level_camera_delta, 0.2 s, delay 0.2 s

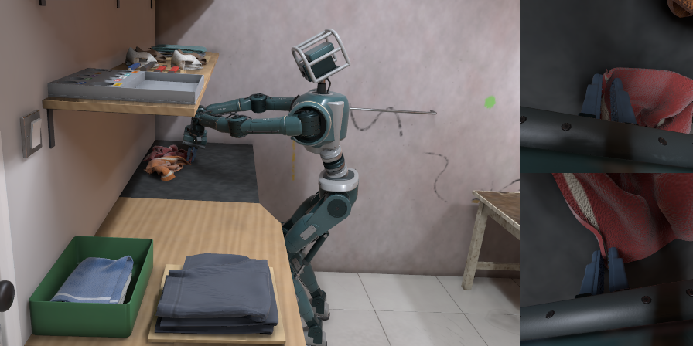R -309 701 2472, -19 98 0, -98 -19 10, 8. L -295 700 2313, -21 98 6, -98 -20 -4, 13. Base. Camera 1516, 2 31 95, 100 -6 0

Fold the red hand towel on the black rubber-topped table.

R499503500500500500498 L499502500500500500494 B500500500
